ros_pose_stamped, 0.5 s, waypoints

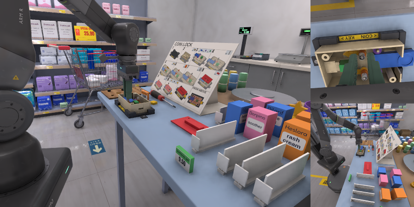R 365 247 60, 0 0 -100, -35 94 0, 16. Base. Camera 370 -440 266, 14 93 -33, 99 -14 3
pose: {position: {x: 0.3654, y: 0.2467, z: 0.0602}, orientation: {x: 0.178, y: -0.984, z: 0.000, w: 0.001}}
gripper: {position: 0.0160}
base: {forward: 0.0000, left: 0.0000, turn_left: 0.000}

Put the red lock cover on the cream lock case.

pose: {position: {x: 0.3742, y: 0.2391, z: 0.0717}, orientation: {x: 0.177, y: -0.984, z: 0.000, w: 0.001}}
gripper: {position: 0.0560}
base: {forward: -0.0003, left: 0.0002, turn_left: 0.000}
